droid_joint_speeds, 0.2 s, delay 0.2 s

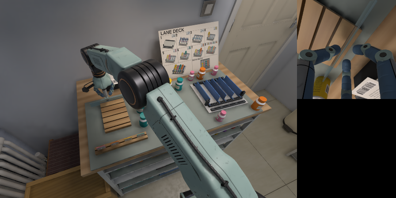R joints -20 54 49 -3 70 20, 617 229 929, 0 0 -100, 100 1 0, 26, tips 0 -21 147, 19 11 146, -18 10 146. Torso joints 272. Base. Head -19 50. Camera 46 185 1518, 61 -21 -76, -32 -95 0

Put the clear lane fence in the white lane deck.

[0.00, 0.02, 0.01, 0.00, -0.03, 0.00, 0.82, 0.000, 0.000, 0.000, 0.000, 0.000, 0.000, 0.000, 0.000, 0.000, 0.000, 0.000, 0.000, 0.00, 0.00, 0.00]
